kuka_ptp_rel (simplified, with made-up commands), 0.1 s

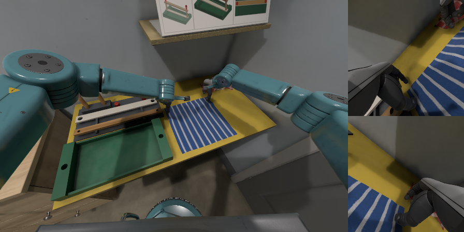R joints 85 33 -83 72 53 -53 42, 687 -206 20, 0 0 -100, 99 11 0, 27, tips 15 18 124, 15 76 125, 7 44 74. L joints 105 7 -117 82 57 -65 101, 605 21 20, 0 0 -100, -98 -18 0, 28, tips 15 -17 124, 16 -77 126, 6 -44 75. Torso joints 214. Base. Head -2 52. Camera 184 -3 480, 61 -2 -79, -4 -100 0

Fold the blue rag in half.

R: PTP_REL {A1 0.57, A2 1.95, A3 0.51, A4 3.06, A5 0.90, A6 -1.12, A7 -0.67}
R: GRIP(26.9)
L: PTP_REL {A1 1.24, A2 0.37, A3 0.87, A4 2.26, A5 0.58, A6 -1.72, A7 0.62}
